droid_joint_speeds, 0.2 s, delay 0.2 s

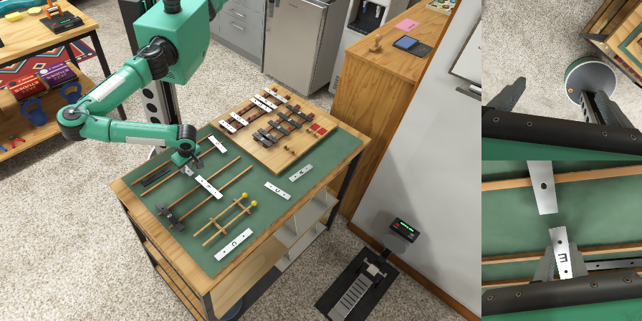R joints 95 104 -108 125 -91 88 44, 302 -508 42, -18 7 -98, -38 -93 0, 23. L joints 115 78 -84 122 -68 113 -132, 402 397 311, 0 0 -100, 0 -100 0, 110. Torso joints 606. Base. Camera 788 -1220 1054, -22 62 -76, 94 33 0

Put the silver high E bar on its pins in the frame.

[0.03, -0.18, 0.22, 0.22, 0.05, 0.20, -0.32, 0.87, 0.00, 0.00, 0.00, 0.00, 0.00, 0.00, 0.00, 0.00, 0.000, 0.000, 0.000, 0.00]
